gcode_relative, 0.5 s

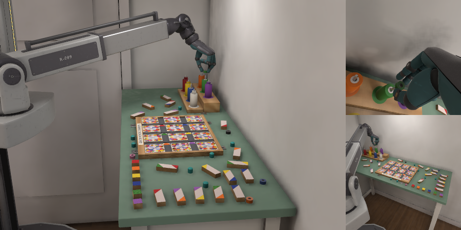R 668 579 151, 0 -1 -100, 100 0 0, 16, tips 15 32 122, 24 63 123, 6 62 123, -8 30 76, -18 32 69. Base. Camera 814 -1173 557, -16 93 -34, 99 17 0

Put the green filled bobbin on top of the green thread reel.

G91 G1 X-0.2 Y0.1 Z-24.8 A0.0 B0.0 C0.0 S0.1
M100 (thumb) 0.5 1.5 -0.4
M100 (index) 0.0 -1.2 0.1
M100 (ring) 0.0 0.2 -1.0
M100 (little) 0.7 -0.3 -1.0
